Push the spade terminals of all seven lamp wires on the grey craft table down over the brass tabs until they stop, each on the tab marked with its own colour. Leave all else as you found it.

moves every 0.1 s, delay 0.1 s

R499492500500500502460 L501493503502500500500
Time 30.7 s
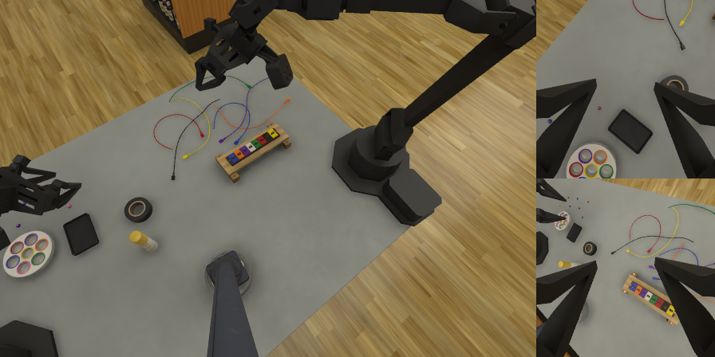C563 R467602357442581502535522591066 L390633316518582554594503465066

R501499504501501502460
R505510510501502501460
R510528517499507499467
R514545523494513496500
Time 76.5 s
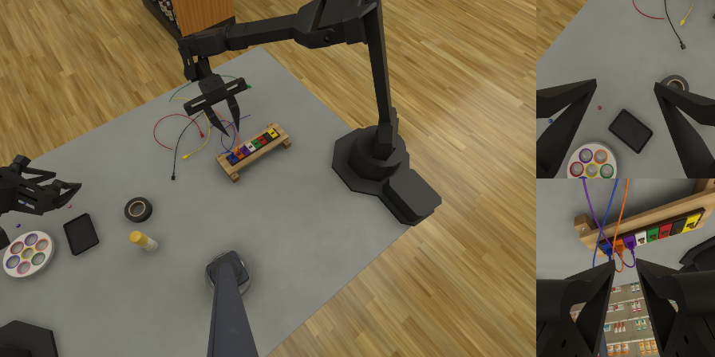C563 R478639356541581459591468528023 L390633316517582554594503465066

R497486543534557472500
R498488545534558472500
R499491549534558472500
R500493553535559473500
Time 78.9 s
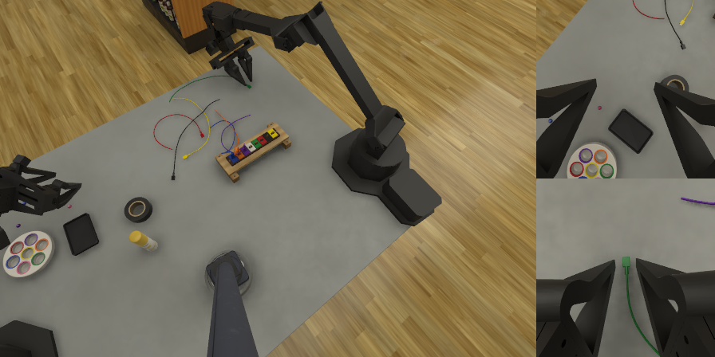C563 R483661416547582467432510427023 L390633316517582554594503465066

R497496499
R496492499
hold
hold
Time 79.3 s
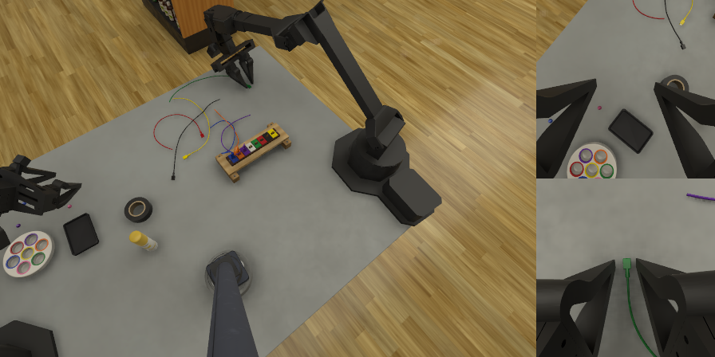C563 R484662416547582467432510427023 L390633316517582554594503465066

R496492499501500502477
R496491499
hold
hold
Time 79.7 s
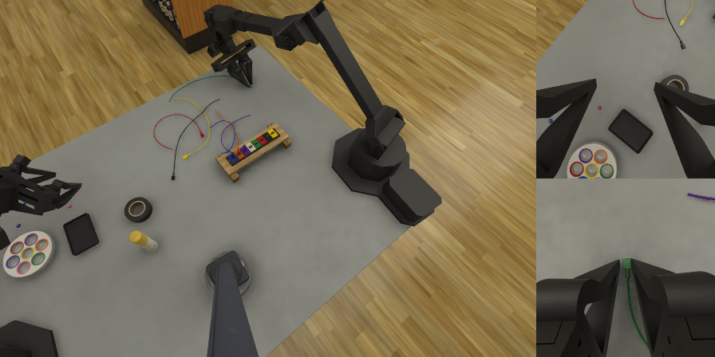C563 R484662416547582467432510427009 L390633316517582554594503465066

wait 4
R494474501503500503500
R493457502503498505500
R493442501497488511500
R493434499489476517500
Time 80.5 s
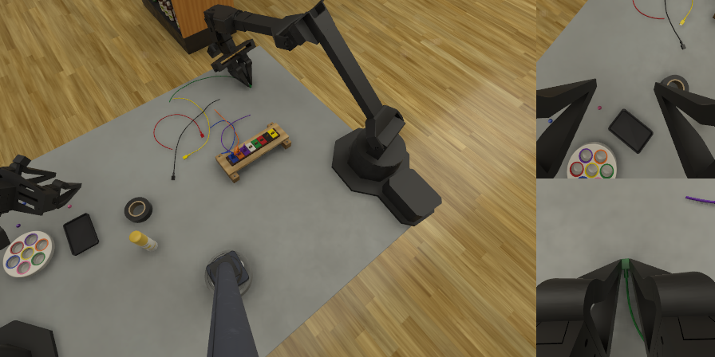C563 R484661416548581467432510427008 L390633316517582554594503465066

R496441493479463522500
R498452488472455524500
R499461483468450527500
R498467479465448528500
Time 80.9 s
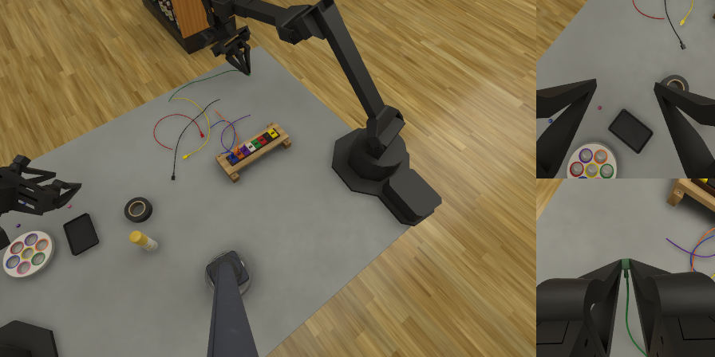C563 R483647413545582464468477408008 L390633316517582554594503465066

R499471474465448528500
R499474470464448529500
R498475464463449530500
R498477459462449531500
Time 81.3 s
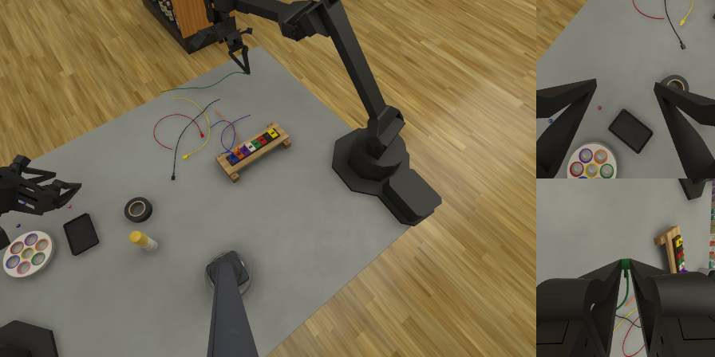C563 R484643406544578455532440427008 L390633316517582554594503465066

R499480454462450532500
R500482450462451533500
R501484444462453533500
R502486438461454534500
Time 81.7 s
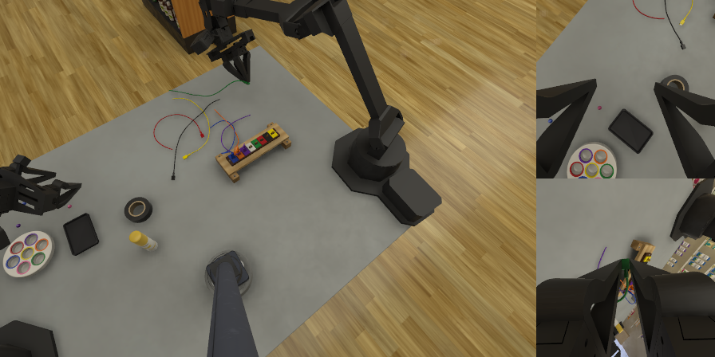C563 R484641393547570447578439488008 L390633316517582554594503465066

R504490431461456534500
R507493426463459532500
R510498427471468525500
R512502434480478518500
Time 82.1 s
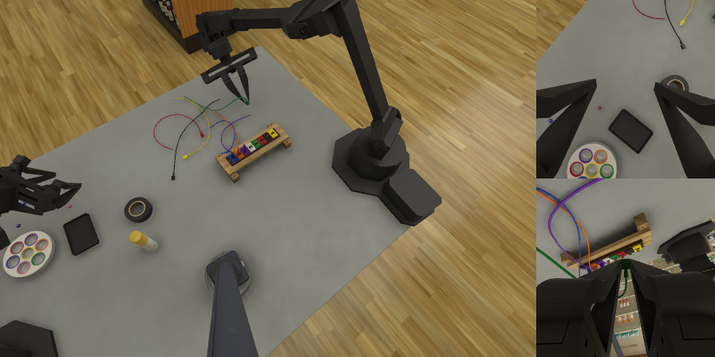C563 R486641373551562441584476548008 L390633316517582554594503465066

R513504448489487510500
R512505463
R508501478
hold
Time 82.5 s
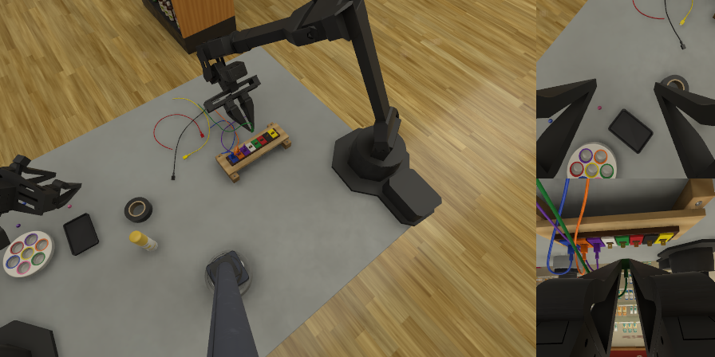C563 R491645357555558440578491562008 L390633316517582554594503465066

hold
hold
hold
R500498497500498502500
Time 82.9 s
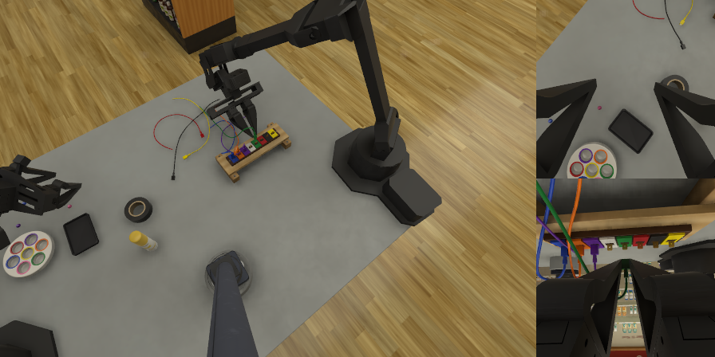C563 R491646355555558440578491562009 L390633316517582554594503465066

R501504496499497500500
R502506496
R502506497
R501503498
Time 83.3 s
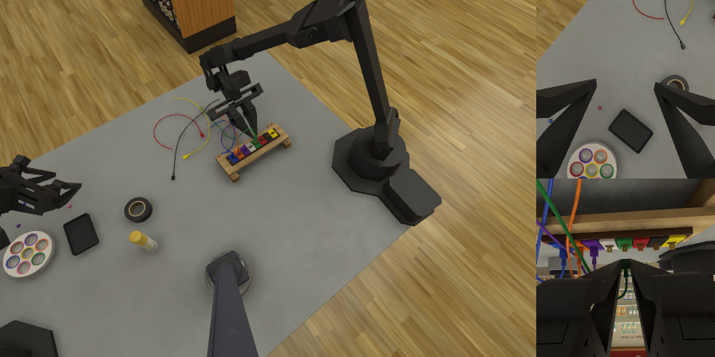C563 R492648355556557440577491563009 L390633316517582554594503465066

hold
hold
hold
R499500498
R499503498500499501500
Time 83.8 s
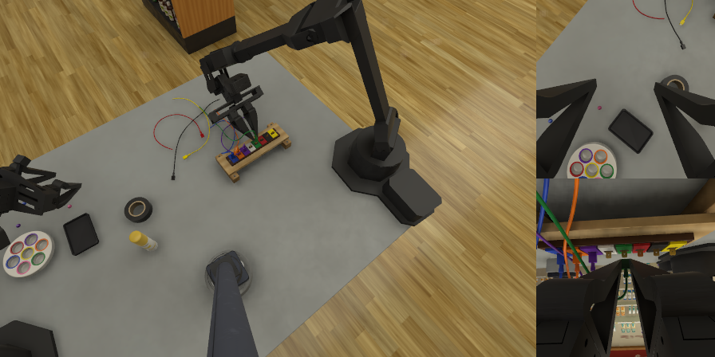C563 R492649355556557441577490564009 L390633316517582554594503465066

R500508500501499500500
R501513501502498500500
R501510500
R500505499501499500500
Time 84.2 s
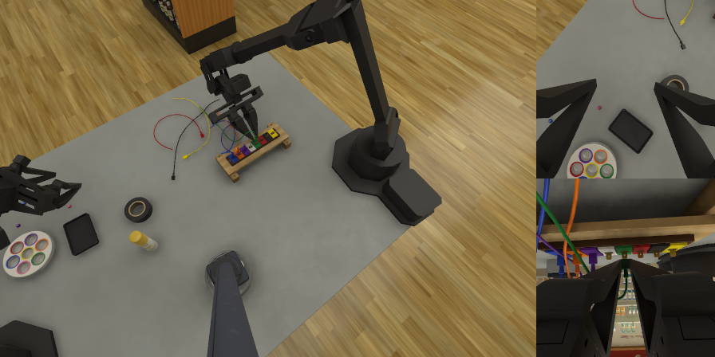C563 R492649355557557440577490564009 L390633316517582554594503465066

R500503499501499501500
R500500499
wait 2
R499496500501499502510
R497492500501500503506
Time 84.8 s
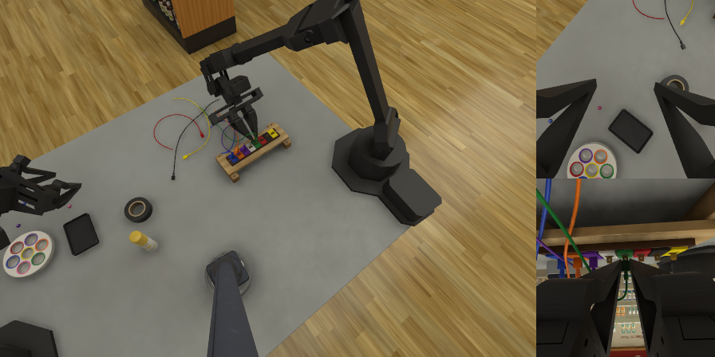C563 R492650355557557441577490564009 L390633316517582554594503465066

R498488499506500508500
R498485497512499513500
R499482496517499517500
R499483495519499518500
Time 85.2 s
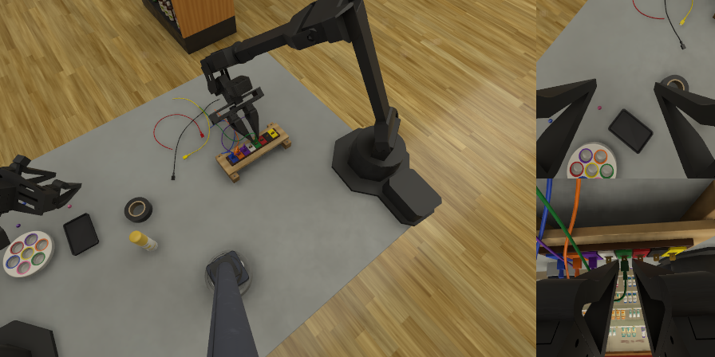C563 R492650355554562443577491563015 L390633316517582554594503465066

R499485495519499518500
R499487497518499518500
R499488497513499514500
R500489498
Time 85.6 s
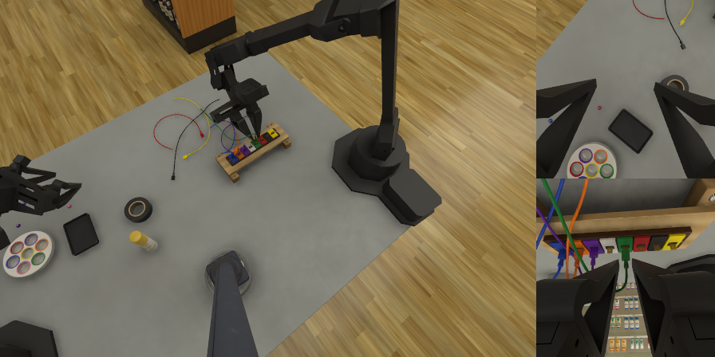C563 R492647354543580458578491562015 L390633316517582554594503465066

hold
hold
hold
R498492499
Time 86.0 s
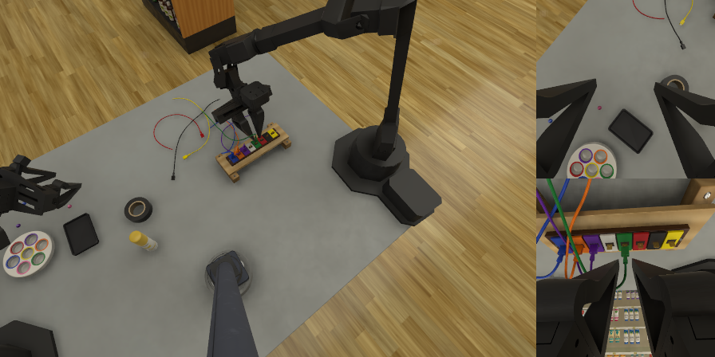C563 R493647354539584463578492562015 L390633316517582554594503465066

hold
R498492499501500502493
R496494501
R494496502
R495499502
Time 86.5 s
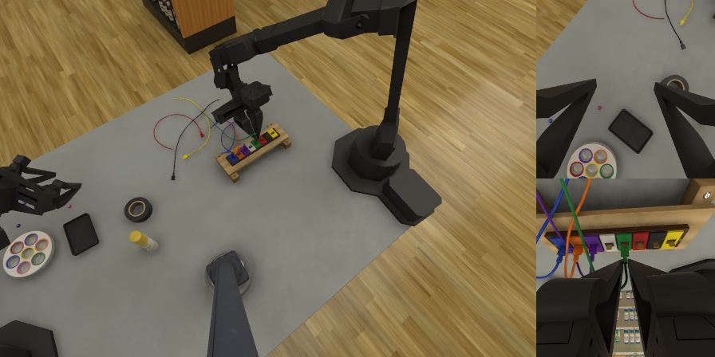C563 R493647354539584463578492562005 L390633316517582554594503465066

R497500501500499501500
R498500501
hold
hold
hold
